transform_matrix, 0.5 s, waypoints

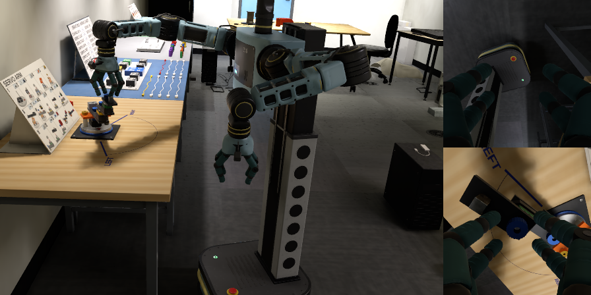R 583 -135 224, 0 0 -100, 75 -66 0, 35, tips 19 -25 131, 19 26 131, -19 26 131, -19 -26 131. L 283 440 135, -6 -16 -98, 94 -35 0, 54, tips 19 35 131, 19 -35 131, -19 -35 131, -19 35 131. Base. Camera 691 1514 674, -30 -88 -37, -95 30 6
right matrix: 0.664 0.748 0.004 0.583 0.748 -0.664 0.000 -0.135 0.003 0.003 -1.000 0.224; gripper: 0.035; thumb: 0.019 -0.025 0.131; index: 0.019 0.026 0.131; middle: -0.019 0.026 0.131; ring: -0.019 -0.026 0.131
left matrix: 0.340 0.938 -0.059 0.283 0.924 -0.346 -0.165 0.440 -0.175 0.002 -0.985 0.135; gripper: 0.054; thumb: 0.019 0.035 0.131; index: 0.019 -0.035 0.131; middle: -0.019 -0.035 0.131; ring: -0.019 0.035 0.131
base: 0.000 0.000 0.000

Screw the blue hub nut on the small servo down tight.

right matrix: -0.295 0.956 0.015 0.585 0.955 0.295 -0.031 -0.142 -0.034 0.005 -0.999 0.224
left matrix: 0.341 0.938 -0.059 0.283 0.922 -0.346 -0.172 0.440 -0.182 0.004 -0.983 0.135
base: 0.001 0.000 -0.001
